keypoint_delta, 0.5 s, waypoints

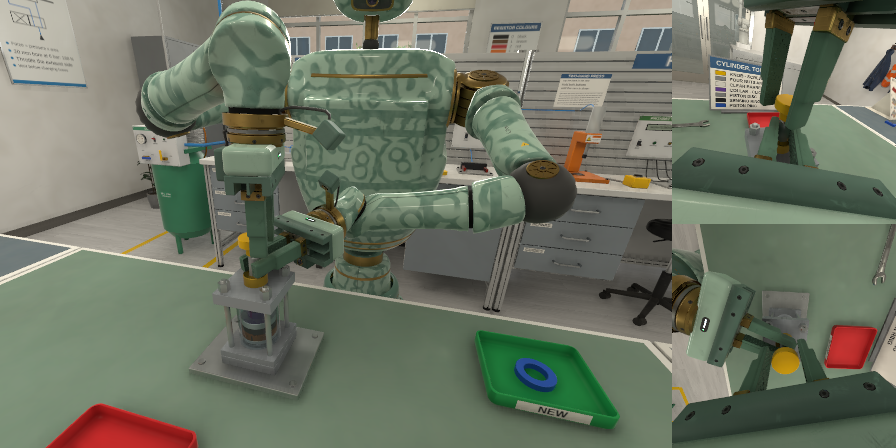R -89 162 355, -1 100 0, 3 0 -100, 37. L -102 199 356, -64 9 -77, -77 -1 64, 15. Base. Camera 351, 1 37 93, 100 -2 0

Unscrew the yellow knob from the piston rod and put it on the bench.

R488500502500500495500500504 L500501500512499490488499510 B500500500
